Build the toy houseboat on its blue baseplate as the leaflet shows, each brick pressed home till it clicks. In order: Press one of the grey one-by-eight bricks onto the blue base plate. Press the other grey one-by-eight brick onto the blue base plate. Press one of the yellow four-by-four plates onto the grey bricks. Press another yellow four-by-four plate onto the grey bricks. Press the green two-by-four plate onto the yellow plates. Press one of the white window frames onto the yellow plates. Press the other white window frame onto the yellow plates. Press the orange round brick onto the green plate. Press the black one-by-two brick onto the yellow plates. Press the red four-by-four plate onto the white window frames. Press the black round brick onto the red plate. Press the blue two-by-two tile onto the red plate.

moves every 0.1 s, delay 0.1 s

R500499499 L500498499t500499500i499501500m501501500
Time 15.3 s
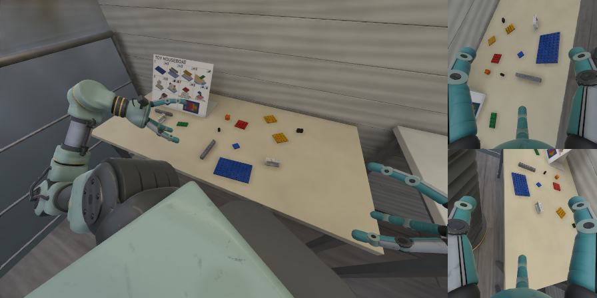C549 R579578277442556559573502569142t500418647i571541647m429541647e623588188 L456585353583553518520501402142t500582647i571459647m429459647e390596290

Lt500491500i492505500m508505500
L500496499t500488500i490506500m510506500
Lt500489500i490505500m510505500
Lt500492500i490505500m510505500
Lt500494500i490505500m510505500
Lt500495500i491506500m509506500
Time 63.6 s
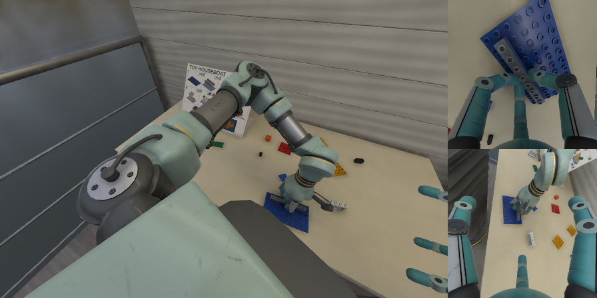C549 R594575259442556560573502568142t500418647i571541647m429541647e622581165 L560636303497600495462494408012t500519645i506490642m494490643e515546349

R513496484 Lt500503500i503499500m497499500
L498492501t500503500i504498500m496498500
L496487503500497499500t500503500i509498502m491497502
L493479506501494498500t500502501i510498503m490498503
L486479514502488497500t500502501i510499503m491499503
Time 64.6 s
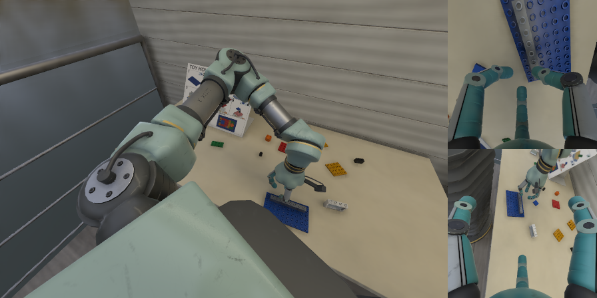C549 R599574254442556559573502568142t500418647i571541647m429541647e621579161 L552628312504600499487500401034t500525646i521487646m479487646e501541355

L472499530503476494500
L472499530504477494500
L472499529504477494500
L472500529504477494500m500500501
L472500530503476494500
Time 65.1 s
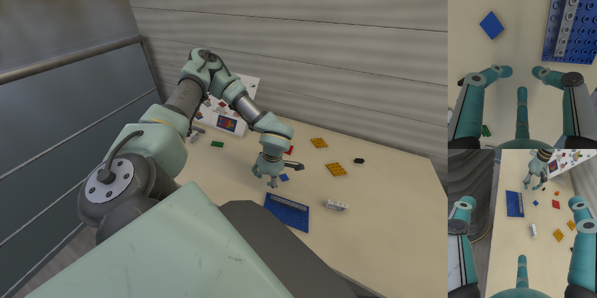C549 R599574254442556559573502568142t500418647i571541647m429541647e621579161 L541628325512599507521504402036t500526646i522487647m477487646e483542361

L472500530503476494500
L473499530504476494500
L473499529504477494500
L473499530504477493500
L473499530504477493500
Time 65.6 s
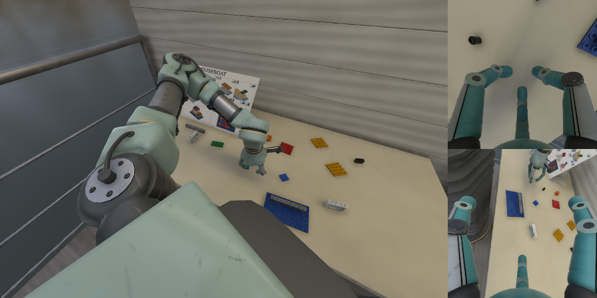C549 R599574254442556559573503568142t500418647i571541647m429541647e621579161 L530628338517597517554505416036t500526646i522487647m477487647e464545362

L473499530505477493500e462505496
L473498529505477493500e466505494
L473498529505477493500e464504494
L473498529504477492500e464505492
L472498530503477493500e465505491
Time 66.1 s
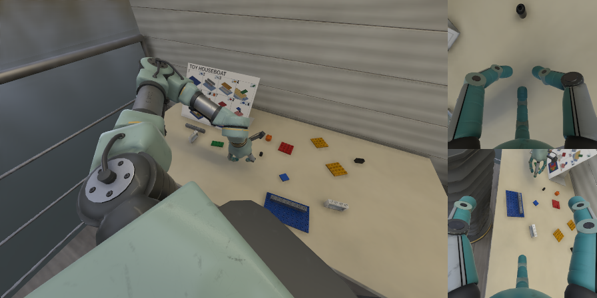C549 R599574254442556559573503568142t500418647i571541647m429541647e621579161 L519627351519594529579503439036t500526646i522487647m477487647e447548360

L472498530502477494500
L472497530498476496500
L472496530495476497500
L472496530493477497500
L472496530493477497500
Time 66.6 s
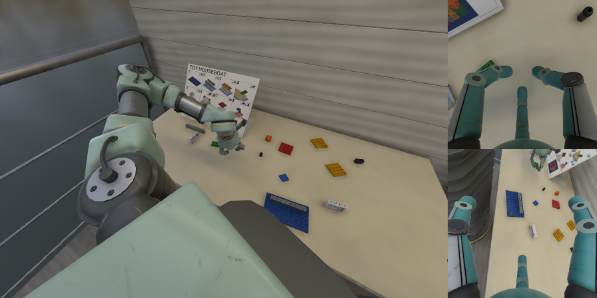C549 R599574254442556559573502568142t500418647i571541647m429541647e621580161 L508628364515592535595496470036t500526646i522487647m477487647e433550356

L472496530493477497500
L471496530493476498500
L471496529493476498500
L471497528493477498500
L471496528493477497500
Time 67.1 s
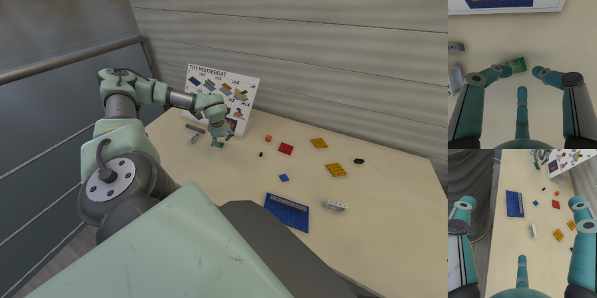C549 R599574254442556559573502568142t500418647i571541647m429541647e621579161 L495627377508595529599491504036t500526646i522487647m477487647e423551352

L470497528493477497500
L470496527493477498500
L469497527493476498500
L470497527493476498500
L471497525494478498500
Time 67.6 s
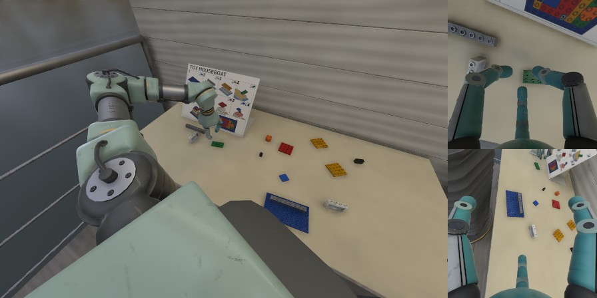C549 R599574254442556559573502568142t500418647i571541647m429541647e621579161 L482626390503598519590489542036t500526646i522487647m477487647e418551348

L480497517496485499500
L489498508498492500500
hold
L499498500
hold
